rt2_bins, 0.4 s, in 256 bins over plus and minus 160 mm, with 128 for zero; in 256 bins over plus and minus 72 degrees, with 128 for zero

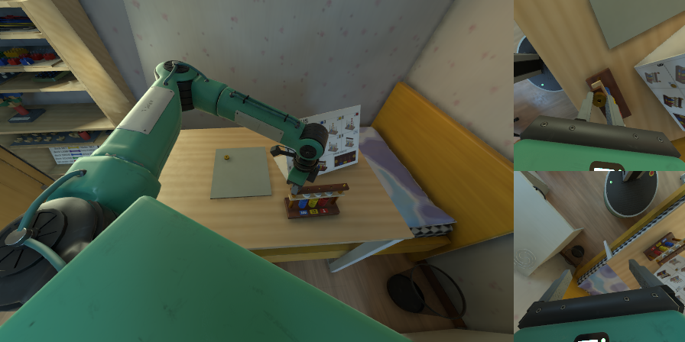R 375 -418 463, 0 0 -100, 0 100 0, 110. L 475 60 165, 0 0 -100, 99 -10 0, 24. Base. Head 27 51. Camera 122 33 660, 56 29 -78, 45 -89 0

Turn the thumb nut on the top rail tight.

0 128 128 128 128 128 128 0 128 128 128 127 128 47 255 128 128 128 128 128
